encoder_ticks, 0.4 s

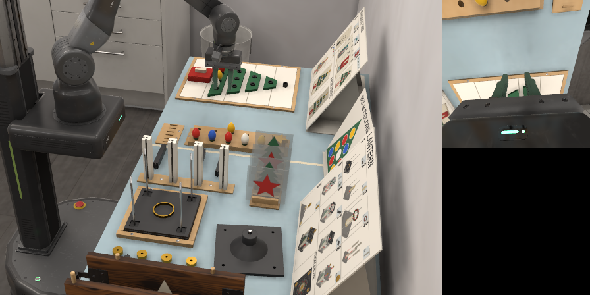R joints -28 36 94 1 50 118, 492 158 93, -1 1 -100, -100 0 1, 36. Torso joints 433. Base. Camera 760 -1529 1041, -13 81 -57, 98 17 2
1730,2461,3120,2057,2612,3387,36,433,0,0,2048

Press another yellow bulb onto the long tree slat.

1875,2483,3103,2050,2605,3246,36,433,0,0,2048
